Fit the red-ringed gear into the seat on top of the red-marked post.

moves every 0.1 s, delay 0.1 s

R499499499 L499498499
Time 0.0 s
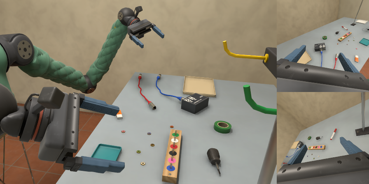C524 R491565344587539529513539409110e369632278 L517561532559541431420528448110e422643600

Re497493495
Re489480485
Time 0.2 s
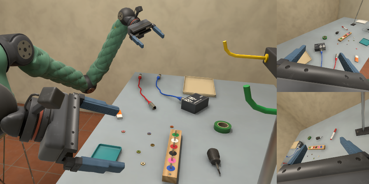C524 R491565344587539529513539409110e369632278 L517561532559541431419528448110e422643600

R498498499e484471479
Re483468478
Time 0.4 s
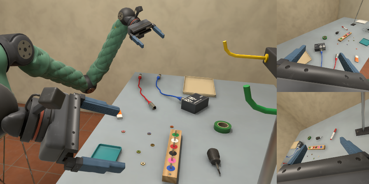C524 R491565344587539529513538409110e367628275 L518561532559541430419528448110e423643600

Re485469481
Re486469483
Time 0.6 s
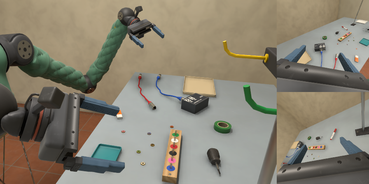C524 R491565344587539529513538409110e363621270 L517561532559541431419528448110e422643600

Re486469484
R498499500e489470487
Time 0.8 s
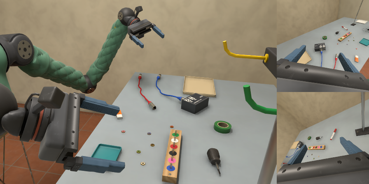C524 R491565344587539529513538409110e359614266 L517561532559541431419528448110e422643600

Re489471488
Re489472489
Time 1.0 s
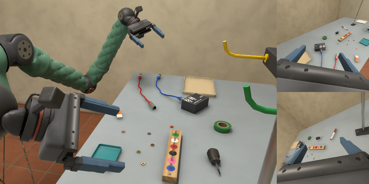C524 R491565344587539529513538409110e356607263 L517561532559541431419528448110e423643600

Re491472491
Re492473492
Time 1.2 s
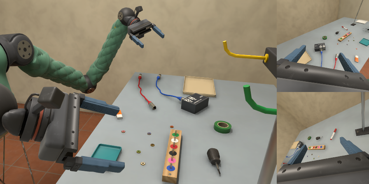C524 R491565344587539529513538409110e353600260 L517561532559541430419528448110e422643600

Re493474493
Re492475493
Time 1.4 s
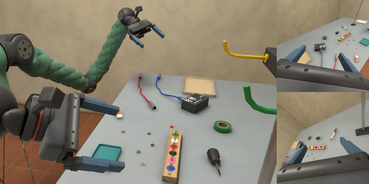C524 R491565344587539529513538409110e351594258 L517561532559541431419528448110e422643600

Re495477495
hold
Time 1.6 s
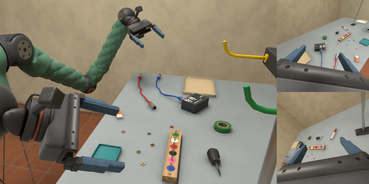C524 R491565344587539529513539409110e349589257 L517561532559541431419528448110e422643600

hold
hold
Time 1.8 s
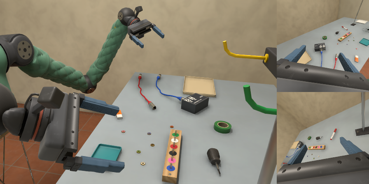C524 R491565344587539529513538409110e348585256 L517561532559541431419528448110e423643600

R502500506499500501497
R505503516498500502490
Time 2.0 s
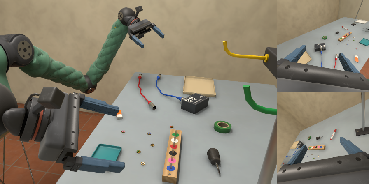C524 R491565344587540529513538409110e348585256 L517561532559541430419528448110e423643600

R511506529497499504500
R515509539496499505492
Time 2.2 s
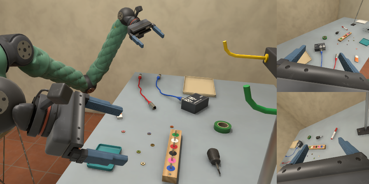C524 R492566349586542529513537408100e352586257 L517561532559541431419528448110e423643601

R517510546495499506500e558501518
R517510546495499506493
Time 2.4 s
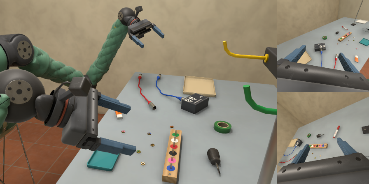C524 R497569358584546528512535407092e363587260 L518561532559541431419528448110e423643601

R517509546494498506500 L497498500
R516511546494498507492
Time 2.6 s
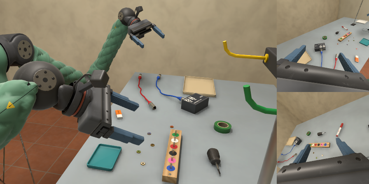C524 R501571368581551527511531406085e375586263 L518561532559541430419528448110e423643600

R516511546495499507500
R517511546495499506492
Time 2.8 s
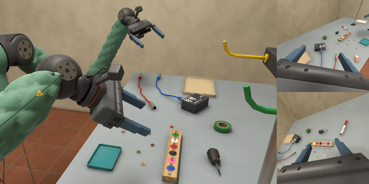C524 R505574378578557526511528405077e387586269 L517561532559541431419528448110e422643600

R517511546495499506500
R517512546495499506493
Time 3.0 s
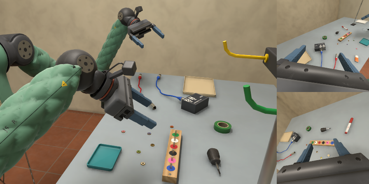C524 R510578391574563524510524403069e404584279 L517561532559541431419528448110e422643600

R517512546495499506500
R516513546494499506492
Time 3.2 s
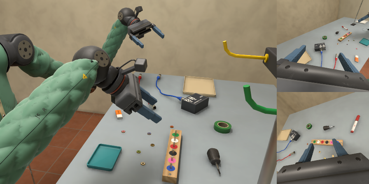C524 R513580398572566522510522403062e409584282 L517561532559541431419528448110e422643600

R516514545494499506500
R517515544495499507492
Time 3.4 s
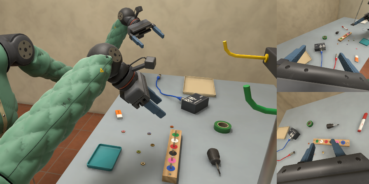C524 R517583408569570520510518402054e419582291 L517561532559541431419528448110e422643600

R517517546495498507500
R516517544495498506493
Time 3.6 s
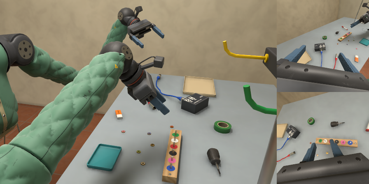C524 R522588420563576517510514401046e431580304 L517561532559541431419528448110e422643600

R516519544495499506500
R516522543495499506500
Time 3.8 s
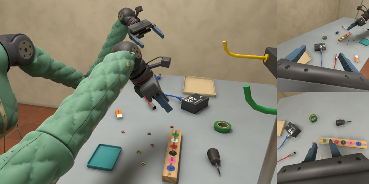C524 R526592430560579515511510401039e438579313 L517561532559541431419528448110e423643601

R515525542494499506500
R514528538495499506500
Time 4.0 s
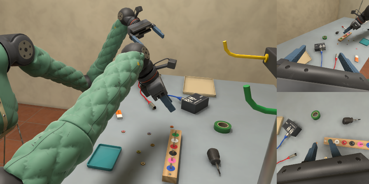C524 R529597437556582513511508401039e441579318 L517561532559541431419528448110e422643601

R512532534495498506500
R510534527495498506500
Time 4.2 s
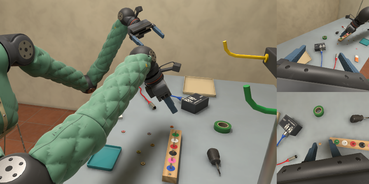C524 R533605447551585509512503401039e448580331 L517561532559541431419528448110e423642601

R505531517496499504500
R502525508498500503500
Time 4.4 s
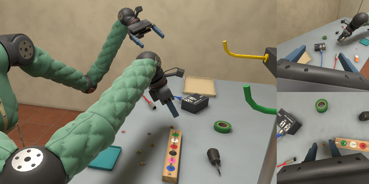C524 R535611451548587507513501401039e450581334 L517561532559541431419528448110e423642601

R500514502499500501500
R499505500
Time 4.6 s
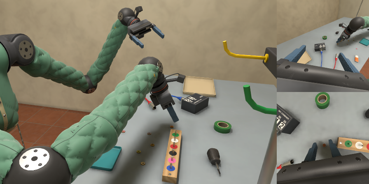C524 R535616452546588506513500401039e451583337 L517561532559541431419528448110e423642601

hold
R499499499
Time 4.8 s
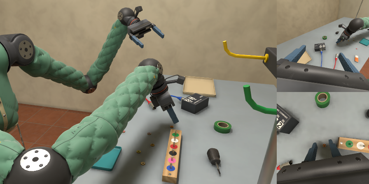C524 R535617452547588506513500401039e451584338 L517561532559541431419528448110e423642601

hold
hold
hold
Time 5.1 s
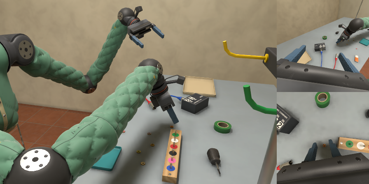C524 R535617452547588506513500401039e451584338 L517561532559541431419528448110e423642601

hold
R498497499
hold
R498497499
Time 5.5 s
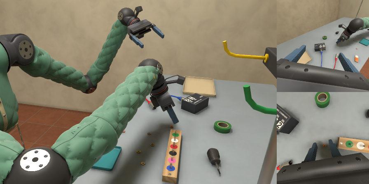C524 R535617452547588506513500401039e451584338 L517561532559541430419528448110e423642601

hold
hold
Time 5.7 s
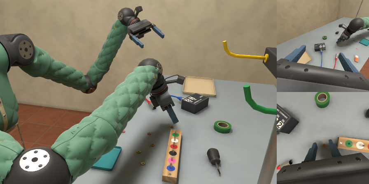C524 R535617452547588506513500401039e451584337 L517561532559541430419528448110e423642601

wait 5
R499499499500500500488
R499503499
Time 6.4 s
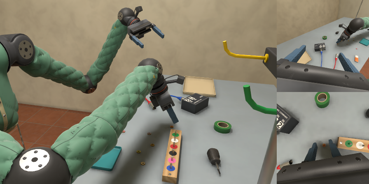C524 R535617452547588506513500401039e451584337 L517561532559541430419528448110e423642601

R499509500500499500500
R499513500
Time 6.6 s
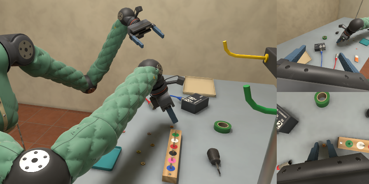C524 R535619452547588506513500401027e451585337 L517561532559541430419528448110e423642601

R499514500500499500500
R499511500
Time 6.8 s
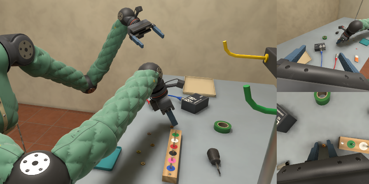C524 R535621452547588506514500401027e450586337 L517561532559541430419528448110e423642601

R499508500500499500500
R498503499
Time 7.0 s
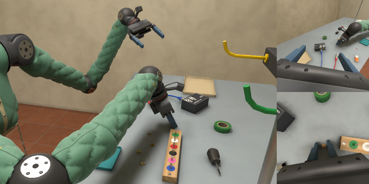C524 R535624452546588506514500401027e450588337 L517561532559541430419528448110e423642601

R498500499
hold
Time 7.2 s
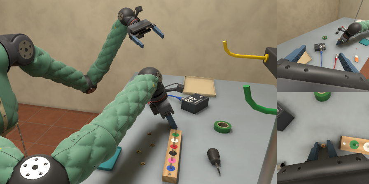C524 R535625452546588507515500401027e450588337 L517561532559541430419528448110e423642601

hold
R499500500500500500487
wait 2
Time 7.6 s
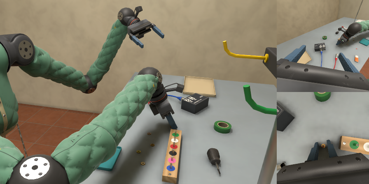C524 R535625452547588507515500401027e450588337 L517561532559541430419528448110e423642601

hold
R499500499500500500486
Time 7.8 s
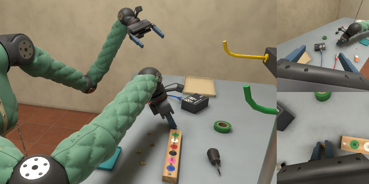C524 R535625452547588507515500401014e450588337 L517561532559541430419528448110e423642601

hold
hold
